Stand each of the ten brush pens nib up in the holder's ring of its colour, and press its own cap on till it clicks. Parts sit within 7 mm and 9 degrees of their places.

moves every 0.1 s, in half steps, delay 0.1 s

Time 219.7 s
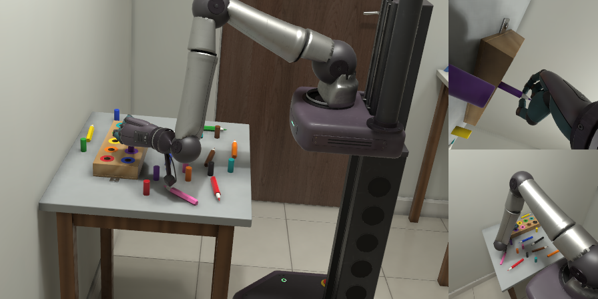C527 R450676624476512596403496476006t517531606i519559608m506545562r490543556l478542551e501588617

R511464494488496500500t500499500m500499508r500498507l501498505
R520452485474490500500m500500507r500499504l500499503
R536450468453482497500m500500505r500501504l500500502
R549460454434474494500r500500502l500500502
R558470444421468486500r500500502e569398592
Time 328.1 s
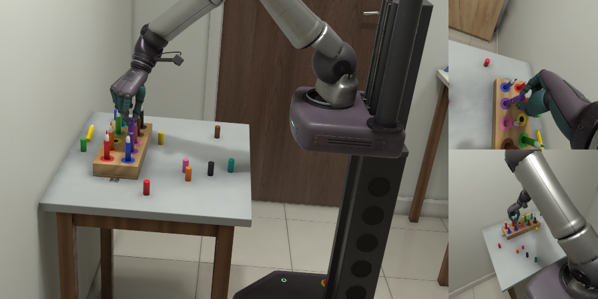C527 R451669621499600500448499414005t515532624i516559625m507545563r490542556l478542551e519561611

R502488502t500497500i500503500r500499500
R502478502t500495500i499505500
R497466494t500495500i499506500m500499505r500499504l500498503
R494464487t500498500m500499504l500499503
R489474479i500502500m499499508r500499507l501498506
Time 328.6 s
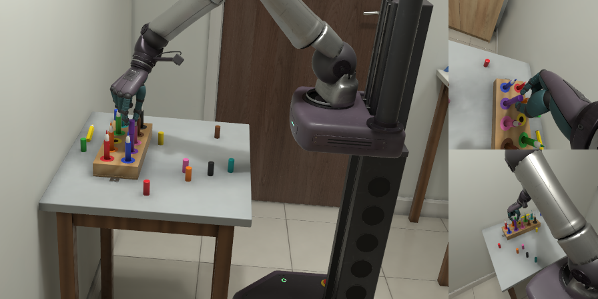C527 R451667621499600500448499415012t515527624i515564625m507544564r490541557l478541551e519560610

R488490476l501499503
R491504481r500500504l500500502
R496516490m500500502r500500502l500500502
R500520498m500500502r500500502
R502522502m500500502r500500502
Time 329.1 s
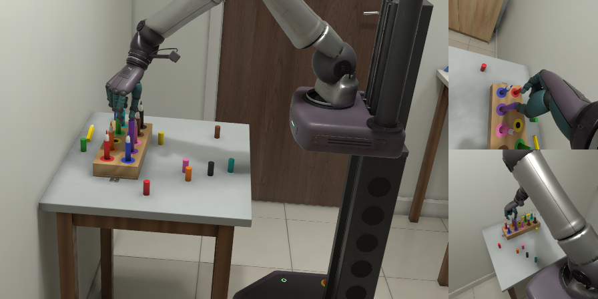C527 R448665617499600500448499414012t515527624i515567625m506543571r490540564l478540556e520560609

Rm500500502l500500502
Rm500501502
Rt499496501
Rl501500501
Rt499494502
Rt499494502
R504512501500500500500t499493502
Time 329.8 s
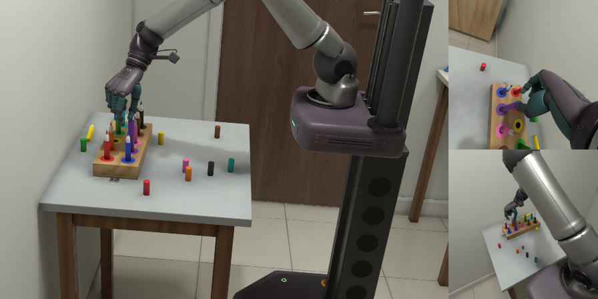C527 R448666617499600500448500415010t515530623i515567625m506544574r490540566l479539560e520560608

R503500504502500500500t499493502
R503490504502500498500t499493502
R501480504t499493502
R505474495
R513474482t501502500
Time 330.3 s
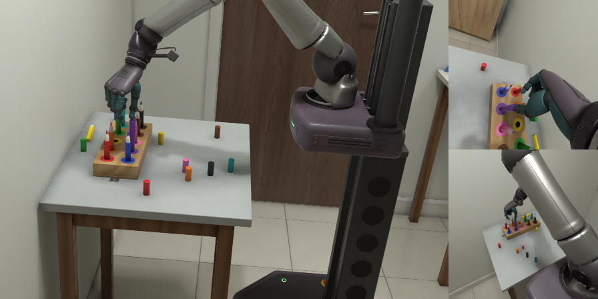C527 R448664617501600501448501415017t514523626i515567625m506544574r490540566l479539560e520560608

R527486455t501503499i500502500
R543502425
R555528396
R566554378
R568578376
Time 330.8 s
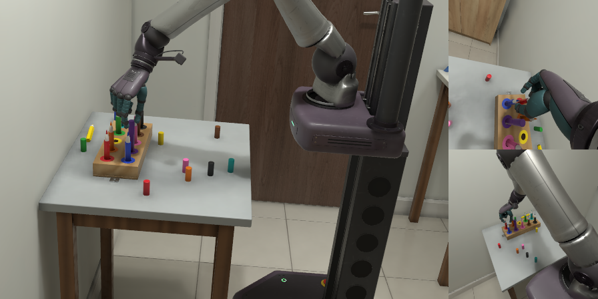C527 R456666602500600501448501415016t515525625i515568625m506544574r490540566l479539560e527555601

R566594380
R557596400
R543590426500500498500
R527570455
R515548479
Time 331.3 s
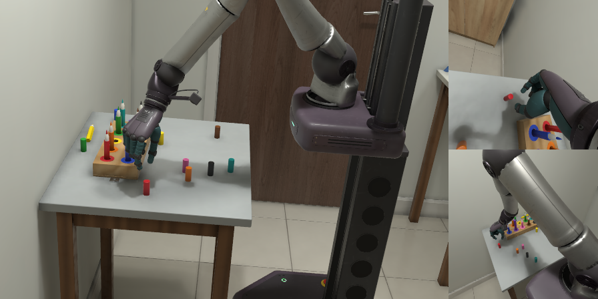C527 R466684582501600501448502415016t515525625i515568625m506544574r490540566l479539560e526560594

R507526493
hold
hold
hold
hold
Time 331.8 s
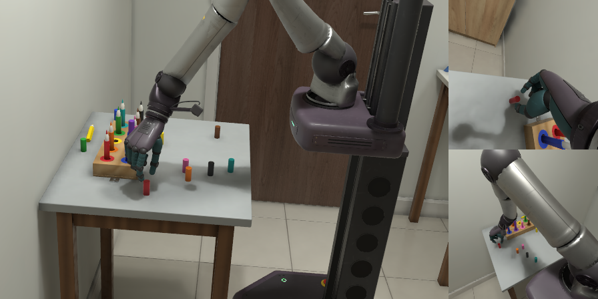C527 R467687581501600501448501415016t515525625i515568625m506544574r490540566l479539560e524562593

hold
hold
R502512502498498502500
R502526502t500506500i500495500
R502536502
R500534502498500502500t500506500i500495500
